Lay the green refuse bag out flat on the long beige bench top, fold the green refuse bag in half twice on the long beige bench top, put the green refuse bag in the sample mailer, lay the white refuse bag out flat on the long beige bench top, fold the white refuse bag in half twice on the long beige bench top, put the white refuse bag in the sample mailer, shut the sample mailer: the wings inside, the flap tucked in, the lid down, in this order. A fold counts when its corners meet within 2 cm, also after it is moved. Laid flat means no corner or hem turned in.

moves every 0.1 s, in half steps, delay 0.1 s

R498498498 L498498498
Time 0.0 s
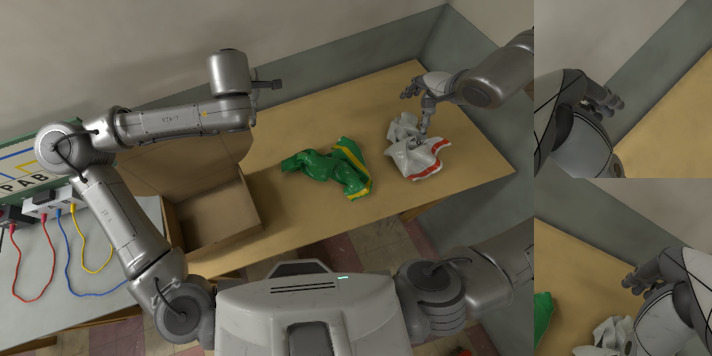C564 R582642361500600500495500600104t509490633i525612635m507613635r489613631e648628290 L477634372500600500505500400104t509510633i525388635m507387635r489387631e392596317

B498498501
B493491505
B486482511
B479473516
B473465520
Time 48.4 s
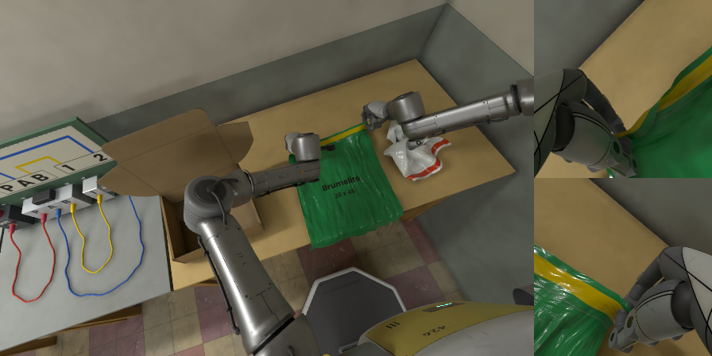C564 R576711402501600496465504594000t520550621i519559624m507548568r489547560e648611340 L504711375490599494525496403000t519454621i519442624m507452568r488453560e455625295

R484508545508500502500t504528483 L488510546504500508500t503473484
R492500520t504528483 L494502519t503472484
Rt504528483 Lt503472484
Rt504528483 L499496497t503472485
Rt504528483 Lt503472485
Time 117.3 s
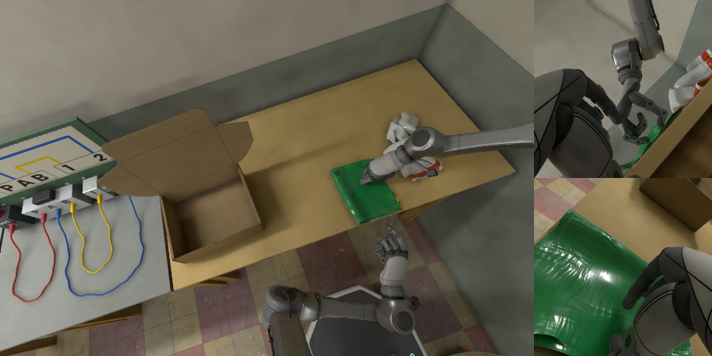C564 R574718343499600500402499480019t516526622i517575624m507547580r489544571e657615316 L573717292489548587476584451042t512489630i516409632m507453580r489457572e487697240

R461456551501496498500
R449460568499494497500
R442462578500494500500
R443466574502494501500
R454472559502496501500
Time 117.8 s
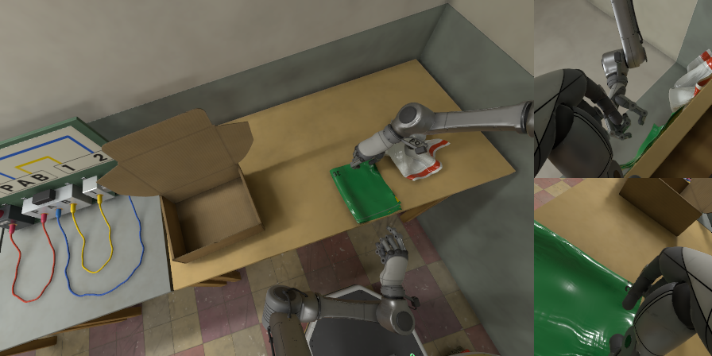C564 R563707358499600499403499476018t516526622i517574623m507547580r489544571e644613320 L573717292489548587477584451042t512489630i516409632m507453580r489457572e487697240

R469480538500496500500
R486488517
R497496503503500499500
hold
hold
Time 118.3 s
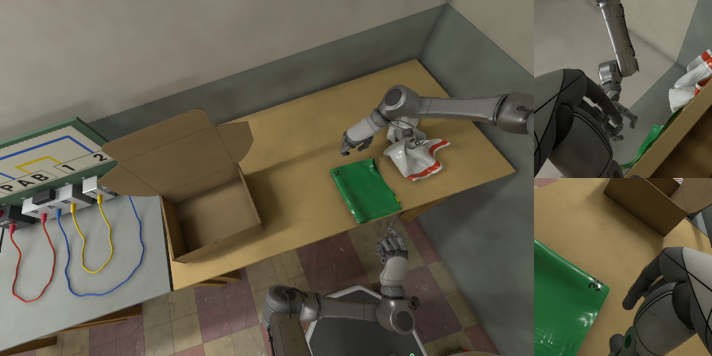C564 R556703367499600499404499473018t516526622i517574623m507547580r489544571e633615322 L573717292489548587477584451042t512489630i516409632m507453580r489457572e487697240

R502500494502508501500t500502500i500498500
R505500491501518503500t501506499i501495499m500500499r500500499
R509500490501528503500t500501500i500499500m499500500r500500501
R512502489501534504500t500504499i500496499m499500500r500499500
R512504487501538504500t500499501i500501501m500500501r500500501
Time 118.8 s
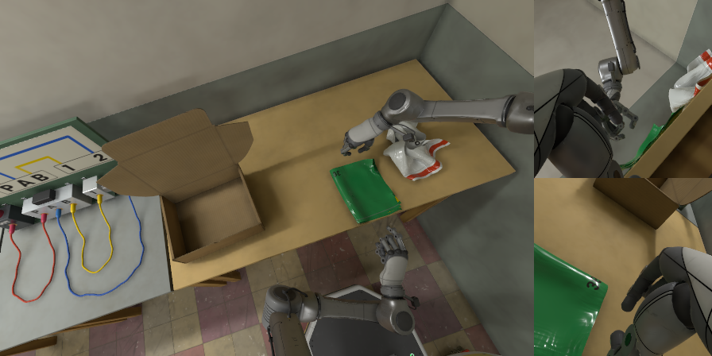C564 R557703367498600501401498485013t516530622i518571623m507547580r489544571e638613321 L573717292489548587476584451042t512489630i516409632m507453580r489457572e487697240

R513504485503538503500
R512502487503538503500
R512502487503538505500t500499500
R514504488501538504500
R514504488501538503500
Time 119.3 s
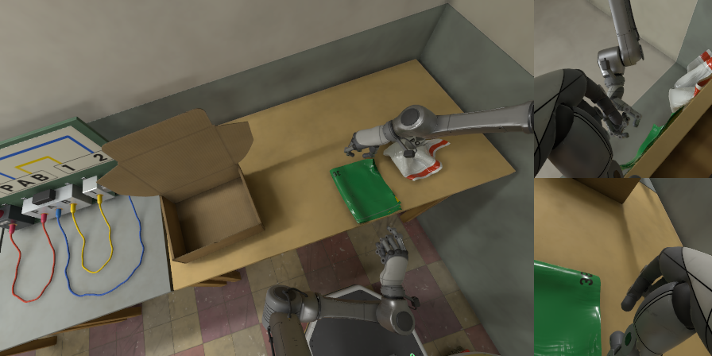C564 R561705364495600503402495521015t516529622i518572624m507547580r489544572e648609318 L573717292489548587476584451042t512489630i516409632m507453580r489457572e487697240

R512502487503538503500
R511502487503538503500
R512504487501538503500
R514504488501538503500
R512504487503538503500
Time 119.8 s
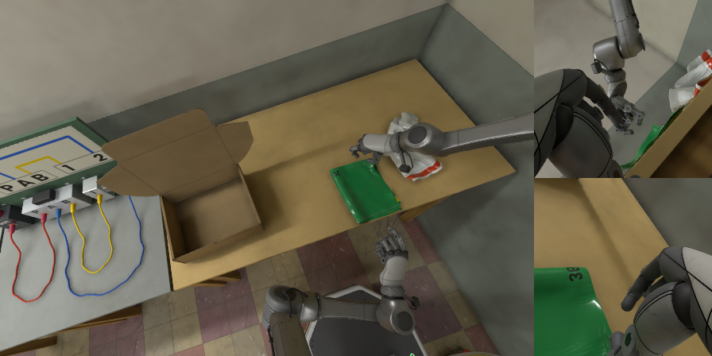C564 R564706361494600506416491553015t516529622i518572624m507547580r489544572e651604317 L573717292489548587476584451042t512489630i516409632m507453580r489457572e487697240

R512504487503538503500
R512504487503538503500
R511504487503538503500e504514501
R511506487501536503500e501522503
R512508487501534503500e506524502
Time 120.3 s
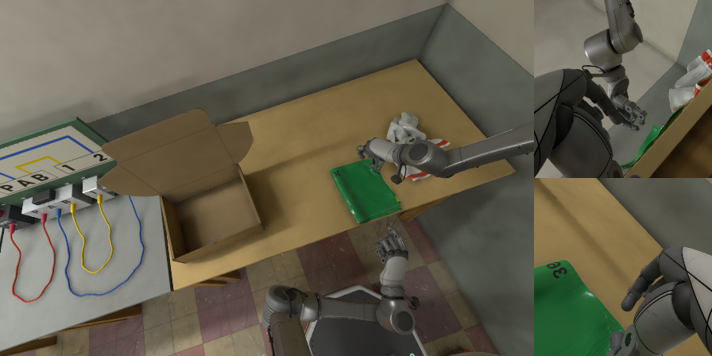C564 R568707359493599511440487579015t516529622i518572624m507547580r489544572e652603317 L573716292489548587477584451042t512489630i516409632m507453580r489457572e487697240

R512514489501526503500e508534501
R513524492502516501500e506540500
R514528496501508498500
R514530496497504497500
R514526496492504498500
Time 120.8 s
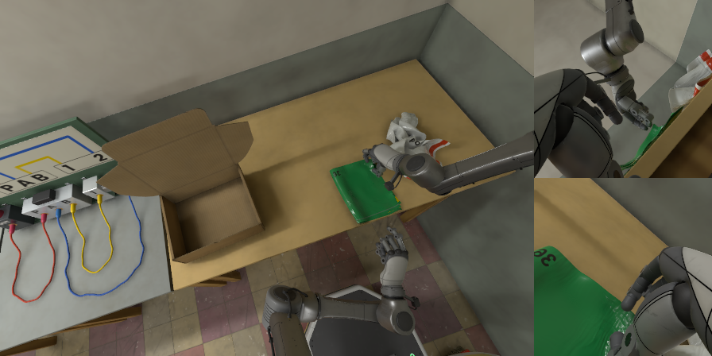C564 R572712357494599513458486590015t516529622i518572624m507547580r489544572e654611317 L573717292489548587476584451042t512489630i516409632m507453580r489457572e487697240

R514522496490506497500
R516518497489508494500
R516516497489510494500
R511510497491508495500
R504504499495504496500
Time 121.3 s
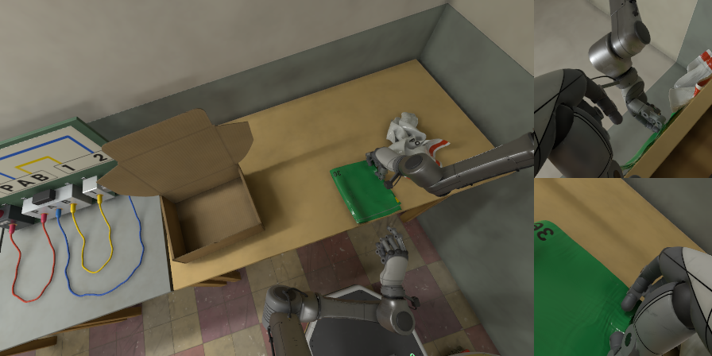C564 R576719356498600505463495593015t516529622i518572624m507547580r489544572e653612317 L573717292489548587476584451042t512489630i516409632m507453580r489457572e487697240

hold
R501494498
R499482497500500500500i499501500
R496468499e514488496
R494460500500496500500e512482495
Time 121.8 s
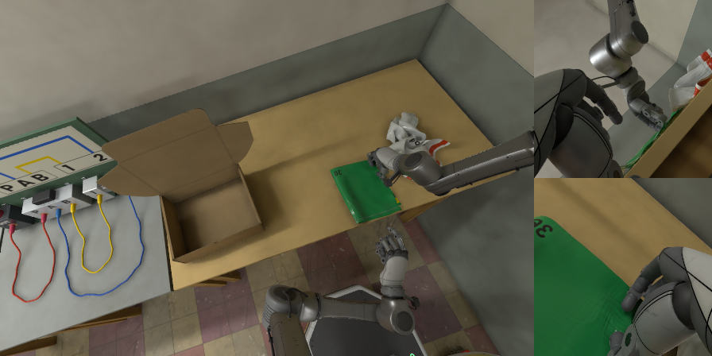C564 R577719357499600501465499594015t516529622i518573624m507547580r489544572e652610317 L573717292489548587476584451042t512489630i516409632m507453580r489457572e487697240

R491460503500488500500e503476497
R485466508500478500500e499474497
R481474513500470500500e496480499
R481482515500466500500e491488501
R479484514500462500500e489488503
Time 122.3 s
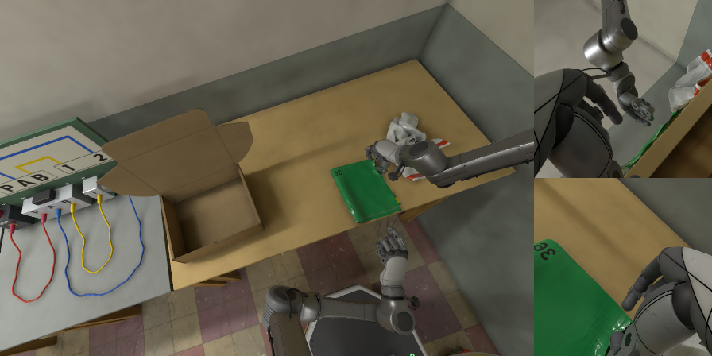C564 R574710359499600501452499588015t516529622i517573624m507547580r489544572e654605316 L573717292489548587477584451042t512489630i516409632m507453580r489457572e487697240

R479486514500462500500e486492504
R479484514500462500500
R479484514500462500500
R479486514500460500500
R478484516500462500500
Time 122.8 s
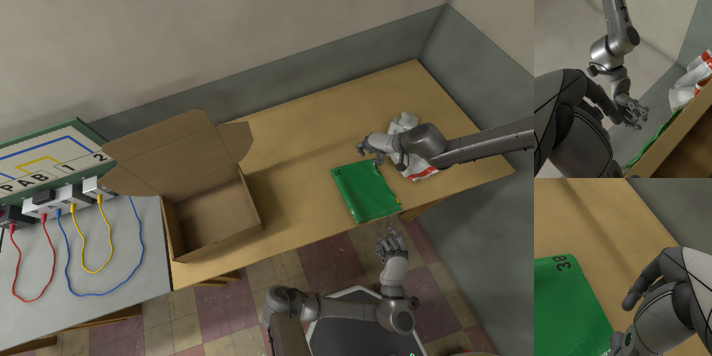C564 R569707363500600501425499566015t516529622i517573624m507547580r489544572e650601317 L573717292489548587476584451042t512489630i516409632m507453580r489457572e487697240

R479484514500464500500
R482488511500470500500
R487490508500478500500
R493494502500488500500
hold
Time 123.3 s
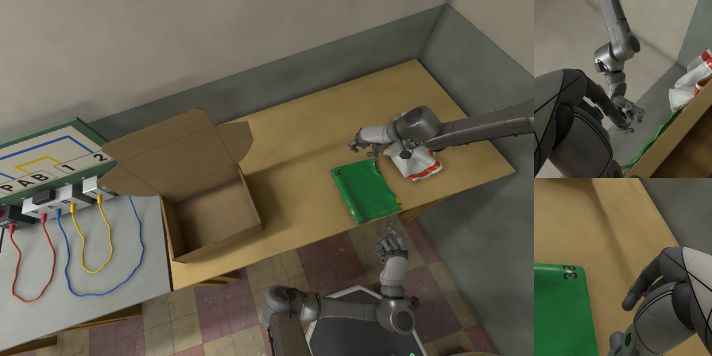C564 R564704367500600500408499540015t516529622i517573624m507547580r489544572e643598318 L573717292489548587477584451042t512489630i516409632m507453580r489457572e487697240

hold
hold
R514502481500494500500t500497500i500502500
R531508462499486497500
R550512440500478494500i500502500
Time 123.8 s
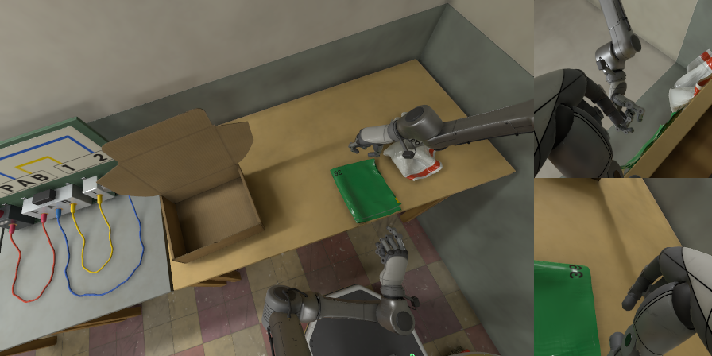C564 R566704365500600500406500535017t516527622i517574624m507547580r489544572e644598318 L573717292489548587477584451042t512489630i516409632m507453580r489457572e487697240

R562514425499474491500
R570514419498470493500
R570516417498468493500
R571518415499468491500
R568518417497468491500
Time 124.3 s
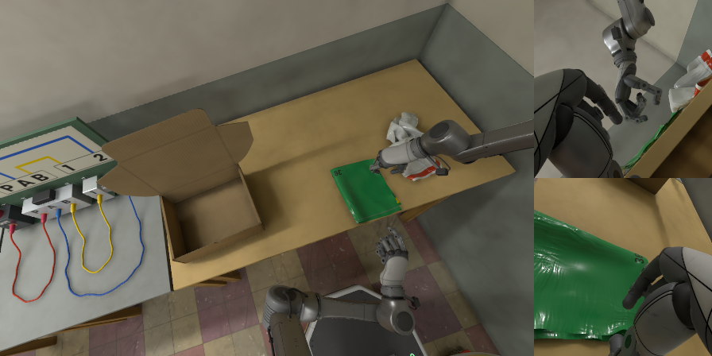C564 R583709345506600501401506510019t516526622i517576624m507547580r489544572e657596313 L573717292489548587476584451042t512489630i516409632m507453580r489457572e487697240

R565518422497472491500e530496484
R558520428496474492500
R543524442497482495500
R526528458499490496500
R511530472499496497500
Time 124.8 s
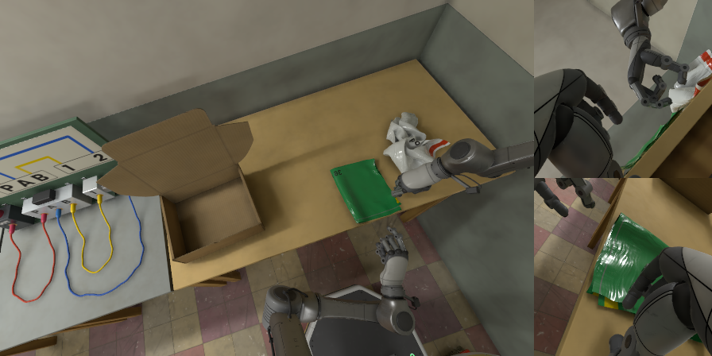C564 R598715328511599502401511489019t516526622i517576624m507547580r489544572e667595309 L573716292489548587476584451042t512489630i516409632m507453580r489457572e487697240

R503526484
R500518494
R501510498
R499504496
hold
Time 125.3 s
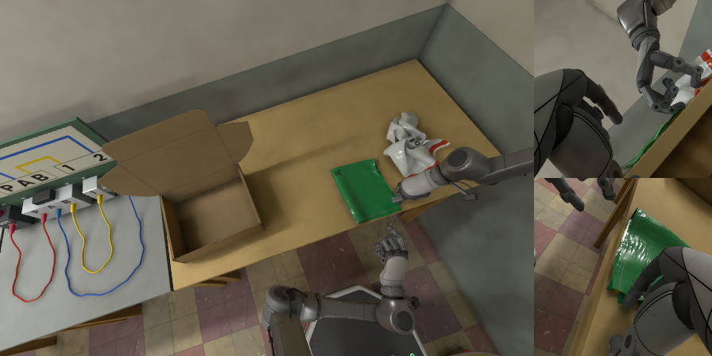C564 R599720325512599502401512488019t516526622i517576623m507547580r489544572e668600309 L573716292489548587476584451042t512489630i516409632m507453580r489457572e487697240

R501502492
R501500490
R501500490
R499500489
R499500489i499502501
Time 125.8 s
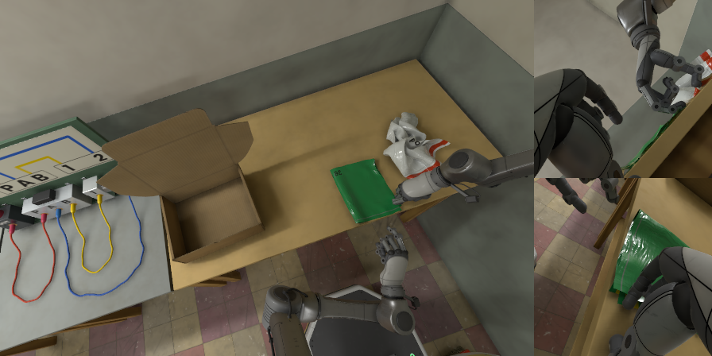C564 R599720324512599502401512488019t516526622i517575623m507547580r489544572e668600309 L573717292489548587476584451042t512489630i516409632m507453580r489457572e487697240

R499500489
R500498494
R501492496
R497480501i499502501
R492468506500498500500
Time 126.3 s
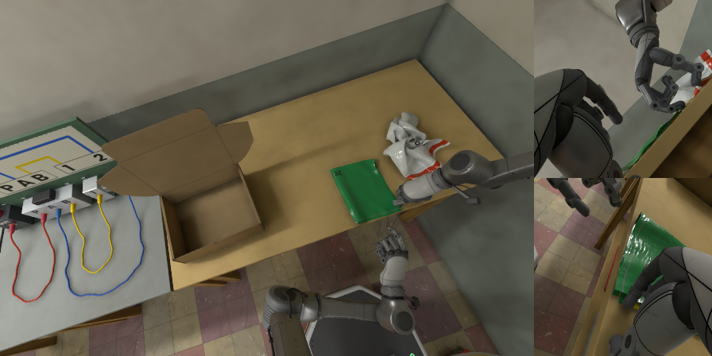C564 R600719322512599502401512488020t516526622i517577624m507547580r489544572e669599309 L573717292489548587476584451042t512489630i516409632m507453580r489457572e487697240

R477458520499496504500i500499500
R457456535498496506500
R439460552499494510500i500499499
R428464563498492512500
R424466568498492512500
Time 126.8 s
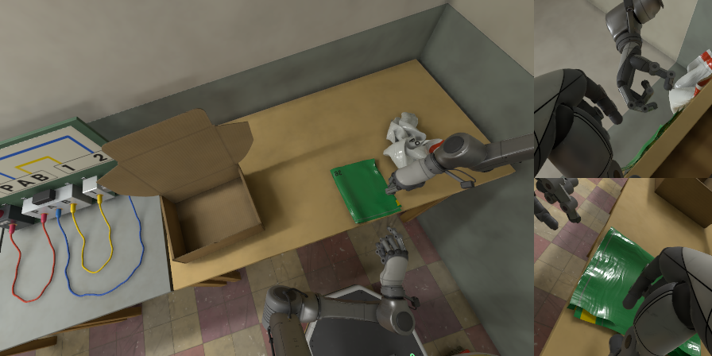C564 R589709332506600501402506483020t516526622i517576624m507547580r489544572e664595310 L573717292489548587477584451042t512489630i516409632m507453580r489457572e487697240

R424470568499492510500
R425478573500492506500e438532529
R429488578501494504500
R433494579501496503500
R435496578502496501500e421548525
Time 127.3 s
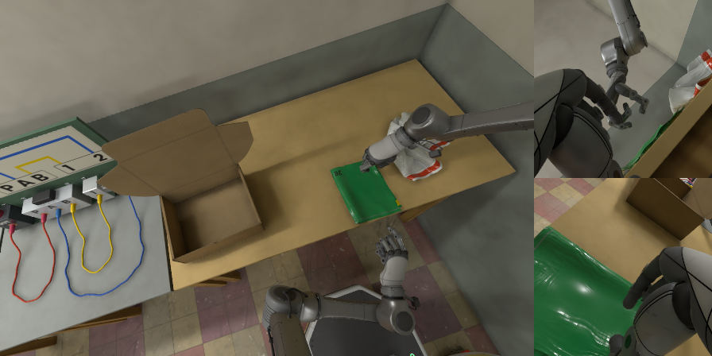C564 R570704352499600499403499477020t516526622i517576623m507547580r489544572e648600317 L573717292489548587477584451042t512489630i516409632m507453580r489457572e487697240

R448498565502496501500e433550519
R464500547
R480498523502498501500
R492496506
hold
